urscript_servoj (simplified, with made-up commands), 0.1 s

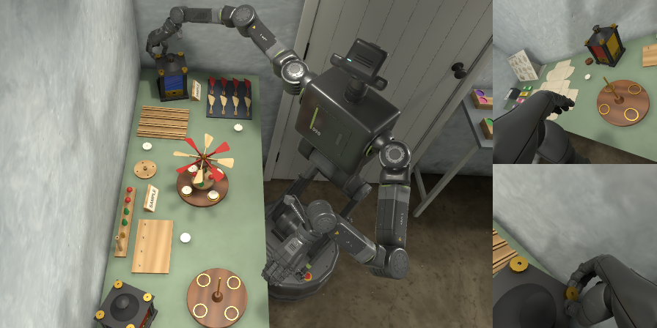R joints 72 104 -102 45 143 -43 -47, 167 -856 176, 0 0 -100, 85 -52 0, 16, tips 15 32 123, 24 64 125, 6 61 124, -10 40 63, -21 39 57. L joints 55 39 -37 116 43 -103 45, 483 203 287, 0 0 -100, -100 0 0, 96, tips 15 12 123, 21 -106 124, 4 -106 125, -13 -107 122, -28 -104 102. Torso joints 362. Base. Camera 995 432 1521, -45 -37 -81, -74 67 10
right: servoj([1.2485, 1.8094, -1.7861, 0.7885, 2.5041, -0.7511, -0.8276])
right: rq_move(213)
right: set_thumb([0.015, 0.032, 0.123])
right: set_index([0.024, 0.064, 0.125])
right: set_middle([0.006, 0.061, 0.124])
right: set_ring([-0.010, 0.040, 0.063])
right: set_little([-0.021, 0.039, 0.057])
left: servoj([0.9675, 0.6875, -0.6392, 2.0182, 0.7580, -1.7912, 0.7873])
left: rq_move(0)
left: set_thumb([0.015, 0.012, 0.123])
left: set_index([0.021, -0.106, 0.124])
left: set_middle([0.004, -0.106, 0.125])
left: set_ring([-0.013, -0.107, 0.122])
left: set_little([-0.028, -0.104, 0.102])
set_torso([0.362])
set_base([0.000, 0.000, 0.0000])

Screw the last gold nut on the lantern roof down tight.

right: servoj([1.0451, 1.8601, -1.6606, 0.9520, 2.3448, -0.5775, -0.4361])
right: rq_move(253)
right: set_thumb([0.017, 0.056, 0.114])
right: set_index([0.022, 0.050, 0.121])
right: set_middle([0.006, 0.052, 0.120])
right: set_ring([-0.010, 0.040, 0.061])
right: set_little([-0.021, 0.039, 0.055])
left: servoj([0.9668, 0.6883, -0.6387, 2.0182, 0.7584, -1.7903, 0.7869])
set_base([0.000, 0.000, 0.0006])
